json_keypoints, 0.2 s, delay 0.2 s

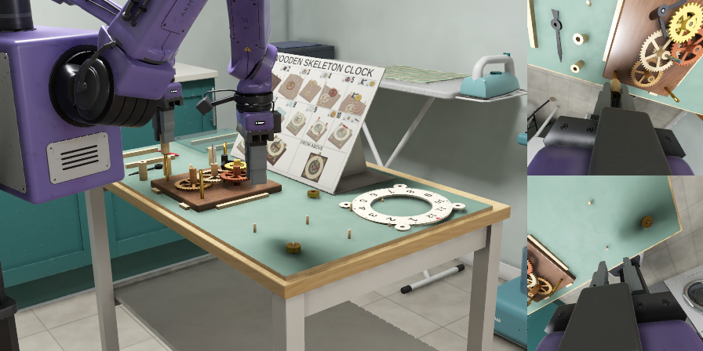R 360 -239 132, 0 0 -100, -56 -83 0, 30. L 435 124 134, 0 0 -100, -5 -100 0, 19. Base. Camera -486 -1072 501, 69 66 -30, 69 -73 -2
{"right": {"points": [359.1, -239.0, 252.0, 373.4, -218.5, 132.1, 345.6, -259.9, 132.0]}, "left": {"points": [435.3, 124.1, 253.7, 434.3, 104.7, 133.7, 436.4, 143.2, 133.6]}, "base": [0.0, 0.0, 0.000]}

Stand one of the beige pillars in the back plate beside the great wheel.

{"right": {"points": [358.9, -238.9, 252.2, 373.2, -218.4, 132.2, 345.4, -259.8, 132.2]}, "left": {"points": [435.3, 124.1, 245.1, 434.8, 113.8, 125.1, 435.8, 134.0, 125.1]}}
